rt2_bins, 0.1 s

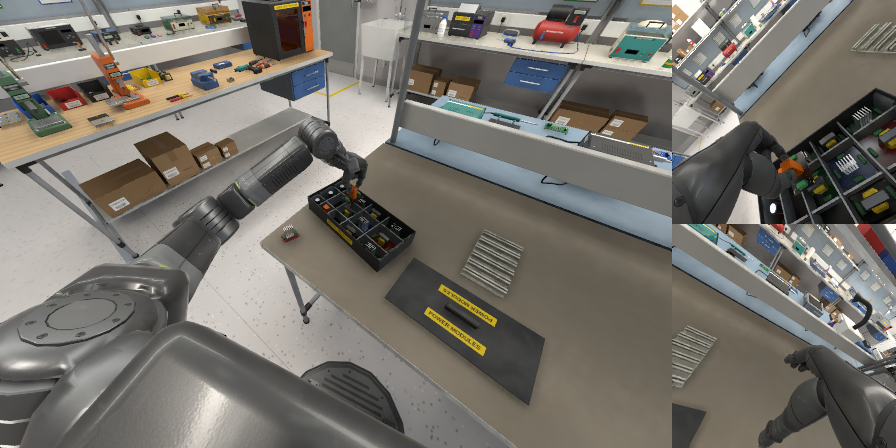R 381 -424 1173, 0 0 -100, 88 -48 0, 96, tips 15 -12 123, 21 106 124, 4 106 125, -13 107 122, -28 104 102. L 575 194 970, 2 -1 -100, -88 47 -2, 3, tips 15 -34 124, 16 -60 125, 7 -45 63, -11 -43 56, -22 -42 51. Base. Head 23 49. Camera 70 30 1423, 59 26 -76, 40 -92 -1

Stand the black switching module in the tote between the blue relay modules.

0 128 128 128 128 128 128 0 128 128 128 128 128 128 128 128 128 128 128 128 128 128 128 128 137 127 129 128 129 255 128 128 128 128 128 128 128 128 128 128 128 128 128 128 128 128 128 128 128 128
